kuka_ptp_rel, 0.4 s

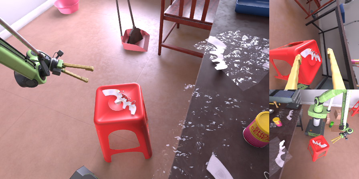R joints -46 51 154 -59 98 12, 648 324 623, 51 -69 -51, 22 -47 85, 96. Torso joints 35. Camera 285 -261 1277, 49 38 -79, 55 -83 -7

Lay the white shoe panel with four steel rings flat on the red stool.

END
